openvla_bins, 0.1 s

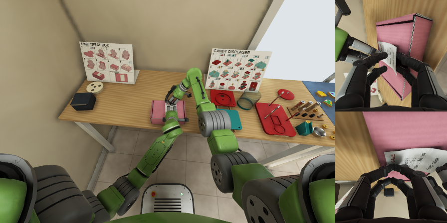R 7 -70 849, -54 47 70, -2 82 -57, 0, tips 18 -1 144, 18 8 145, -18 4 146, -18 -5 146. L 24 8 791, 2 -30 95, -1 95 30, 18, tips 18 18 147, 18 -16 146, -18 -17 146, -18 19 147. Base. Head 0 55. Camera 1603, 0 -57 -82

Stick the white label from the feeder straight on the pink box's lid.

128 128 128 128 128 128 0 128 128 128 128 128 128 128 128 128 128 128 128 128 128 127 123 128 128 37 128 128 128 128 128 128 128 128 128 128 128 128 128 128 128 128 128
